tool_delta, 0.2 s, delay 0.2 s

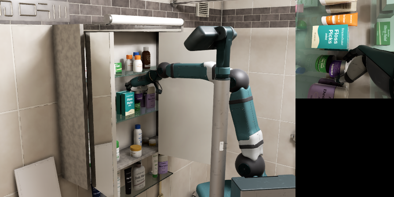R -58 303 1580, -11 68 72, -98 -18 2, 63, tips 15 8 125, 21 85 125, 4 85 125. Camera 623, 0 21 98, 100 0 0

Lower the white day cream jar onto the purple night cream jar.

R499495487493495507499t500500500i500500500m500500500
